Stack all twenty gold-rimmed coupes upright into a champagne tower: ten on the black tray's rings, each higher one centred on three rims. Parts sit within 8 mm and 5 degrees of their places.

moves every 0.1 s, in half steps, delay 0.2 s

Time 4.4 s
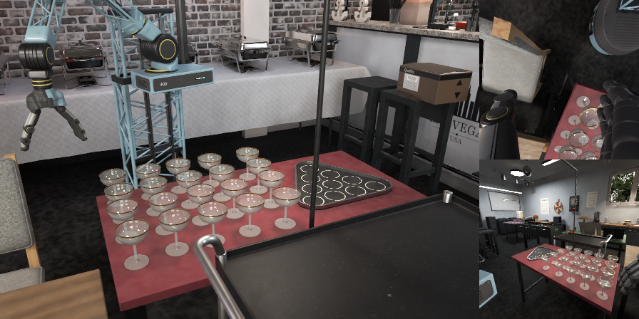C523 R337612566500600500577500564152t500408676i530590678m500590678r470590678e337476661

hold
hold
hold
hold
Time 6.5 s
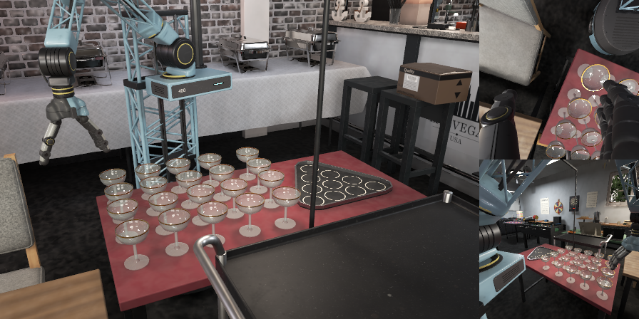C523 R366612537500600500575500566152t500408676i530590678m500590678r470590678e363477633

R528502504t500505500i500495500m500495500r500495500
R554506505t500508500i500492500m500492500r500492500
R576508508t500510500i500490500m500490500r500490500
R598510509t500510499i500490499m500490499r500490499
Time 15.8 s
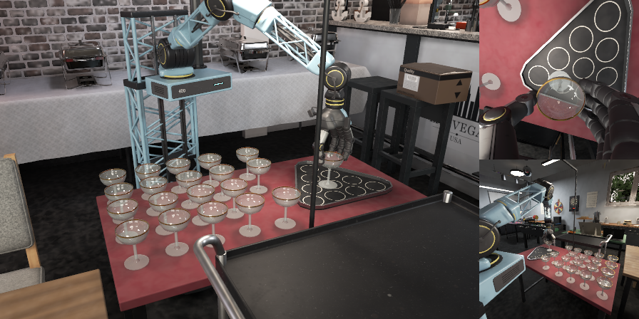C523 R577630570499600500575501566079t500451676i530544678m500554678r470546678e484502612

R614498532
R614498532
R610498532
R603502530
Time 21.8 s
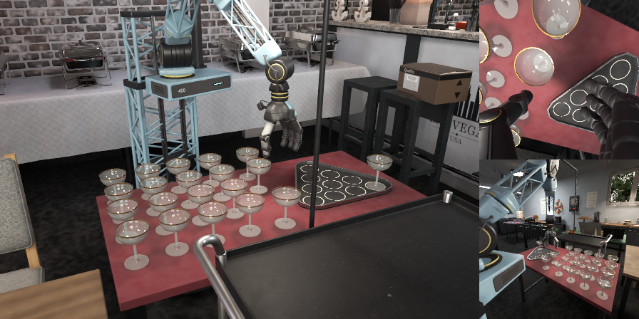C523 R528627582502600500575499566102t500437676i530554678m500563678r470555678e455475618

R458510500
R474512499
R484512499
R490510499
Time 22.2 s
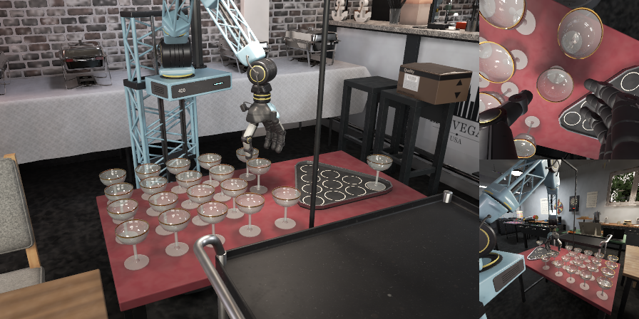C523 R514629582500600500575500566102t500437676i530554678m500563678r470555678e448472619

R496506500
hold
hold
hold
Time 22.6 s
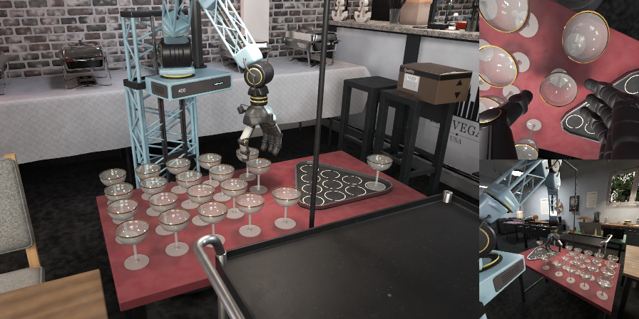C523 R512631582500600500575500566102t500437676i530554678m500563678r470555678e448472618

R500514500
R500528498
R500542498
R500544500
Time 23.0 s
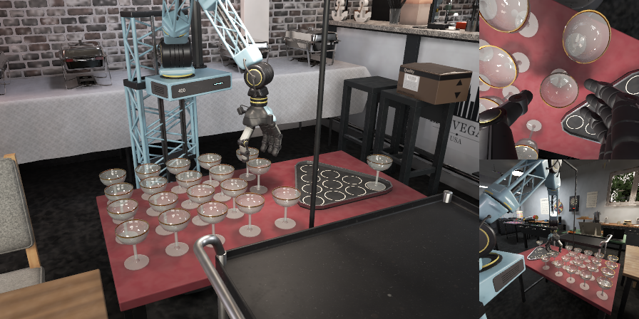C523 R512632582500600500575500566102t500437676i530554678m500563678r470555678e448473618

R498538500
R500526500
R500512500
hold
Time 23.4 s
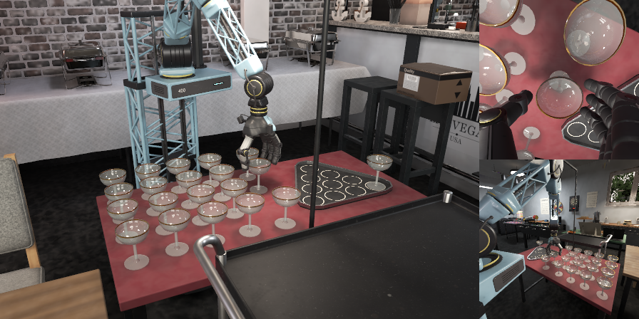C523 R512641581500600500575500566102t500437676i530554678m500563678r470555678e451478614

R500500500
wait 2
Rt500509500i500494500m500494500r500494500
hold
Rt500509500i500494500m500494500r500494500
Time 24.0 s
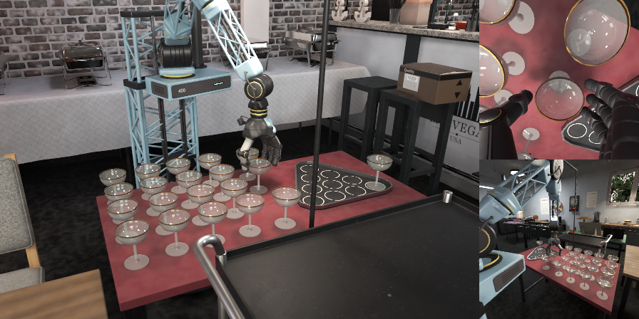C523 R512642581500600500575500566102t500437676i530554678m500563678r470555678e452479614

Rt500509500i500495500m500494500r500495500
Rt500509500i500495500m500494500r500495500
Rt500509500i500495500m500494500r500495500
Rt500509499i500495500m500494500r500495500
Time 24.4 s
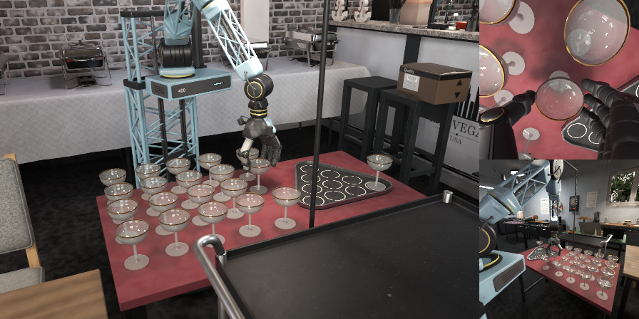C523 R512642581500600500575500566086t500447676i530548678m500556678r470548678e452479614

Rt500509499i500496500r500495500
Rt500509499i500496500
Rt500509499i500495500
hold
Ri500496500
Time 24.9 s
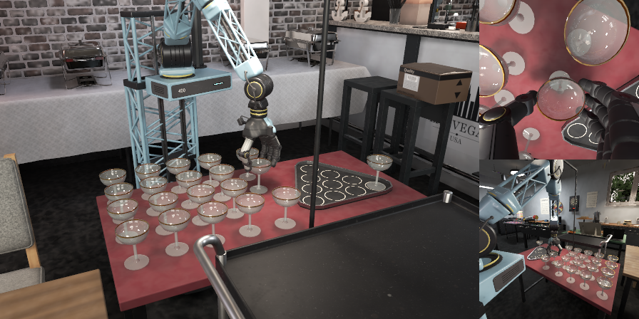C523 R512641581500600500575500566080t500451676i530543679m500554678r470546679e452479614

hold
R500494500e490500497
R500482500e486492503
R506466502
R522452505
R547454511500498500500
R575468514
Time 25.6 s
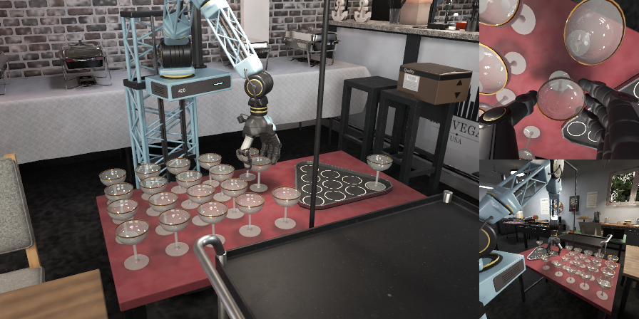C523 R512638581500600500575500566080t500451676i530543679m500554678r470546679e450477615

R599482519
R611492524
R615496524500498500500
R617496522
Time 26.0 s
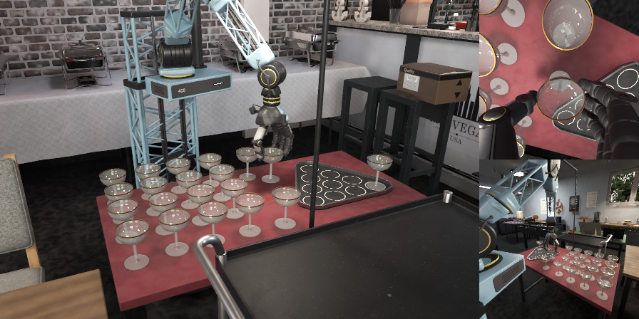C523 R526631584500600500574500567080t500451676i530543679m500554678r470546679e456476617

R617496524
R617496524
R617496524500498498500
R615496522
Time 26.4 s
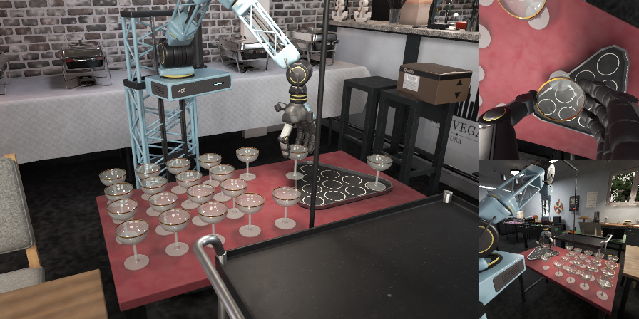C523 R549631589499600500574500567080t500451676i530543679m500554678r470546679e470482618

R615496524
R617496524498498500500e569548512
R615498524
R607500522
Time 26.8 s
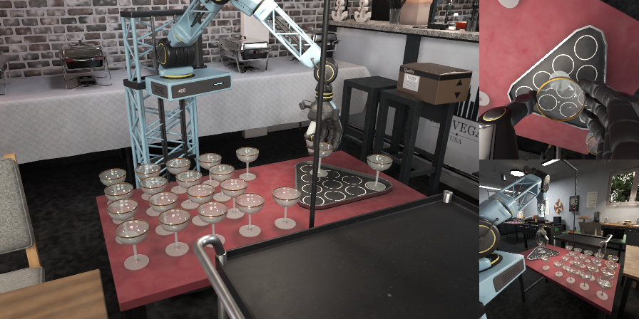C523 R573630594500600501573500568080t500451676i530543679m500554678r470546679e485491620

R593502519500498498500
R575506516
R553512511
R532516506498500498500
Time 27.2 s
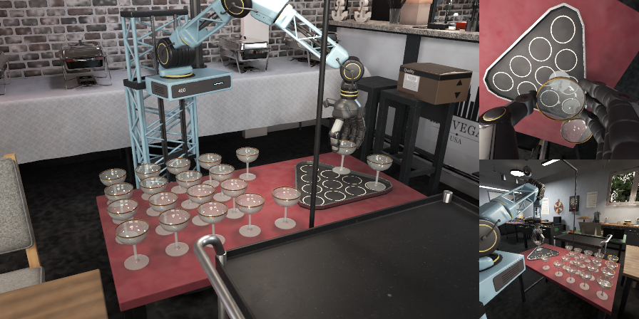C523 R595630598499600501573500569080t500451676i530543679m500554678r470546679e499502623

R516518505
R504512500
R500508500
hold
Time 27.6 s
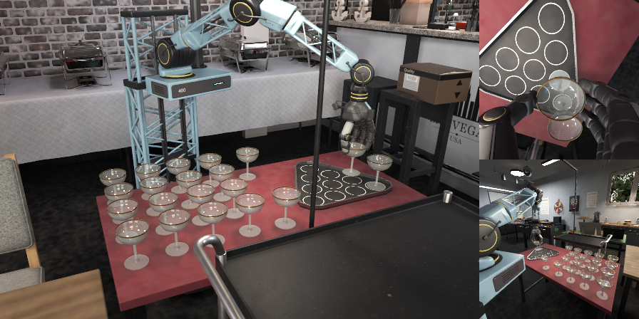C523 R603633600499600500572500569080t500451676i530543679m500554678r470546679e505508625

hold
hold
R502508498
R504520496
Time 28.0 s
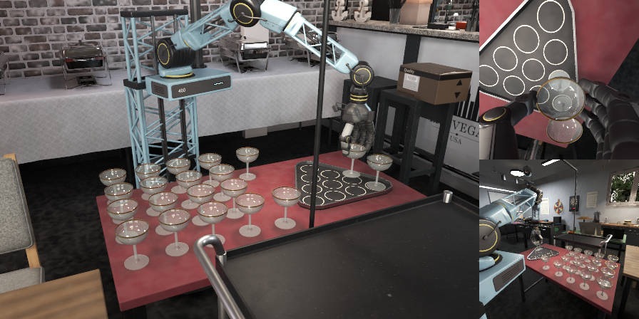C523 R603635600500600500572500569080t500451676i530543679m500554678r470546679e505508625

R504528494
R504524494
R502516496
R500512500
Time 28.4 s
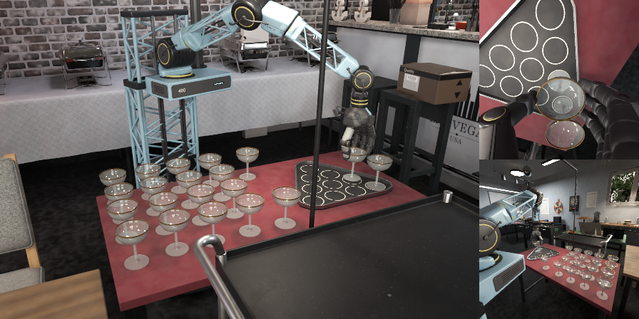C523 R604639599500600500572500569080t500451676i530543679m500554678r470546679e506511625

hold
hold
Rt500492500i500506500m500506500r500506500
hold
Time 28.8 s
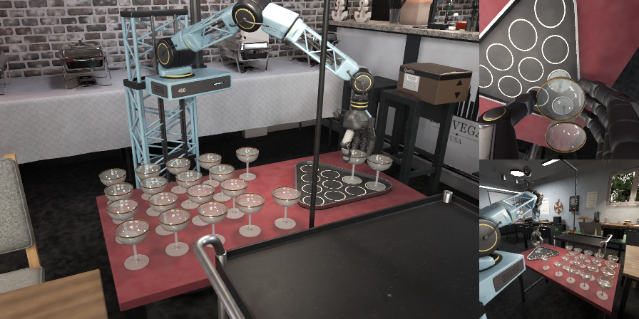C523 R604640599500600500572500569079t500451676i530542679m500554678r470546679e507513624

Rt500492500
Rt500492500i500506500m500506500r500506500
R500500500t500492500i500505500m500504500r500504500
hold
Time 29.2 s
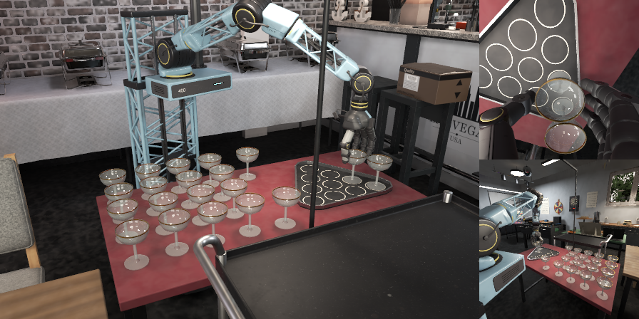C523 R604641599500600500572500569092t500444676i530548679m500559678r470551679e507513624

Ri500504500
Rt500499500
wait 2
R500488500
R498472500
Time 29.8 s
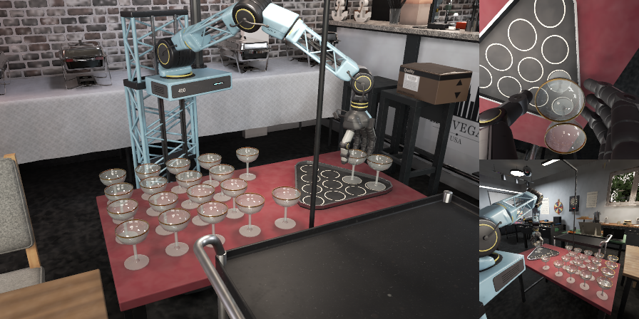C523 R604641599500600500572500569102t500437676i530554679m500562678r470554679e507513624

R490452501500504500500
R474442503500506500500
R446448505500512500500
R415462507500518500500
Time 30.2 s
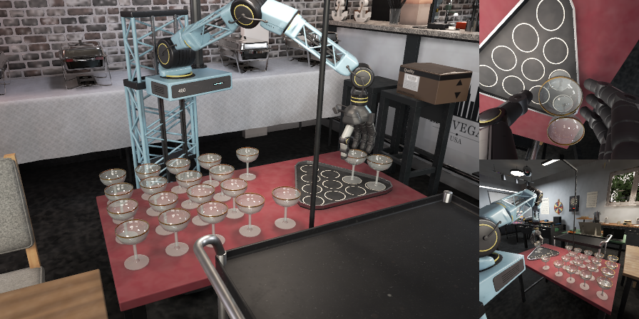C523 R603635599500600500573500568102t500437676i530554679m500562678r470554679e506510625

R395478510502522500500
R387488512502522500500
R383496512502522502500e432434502
R383498512502522502500e436438507
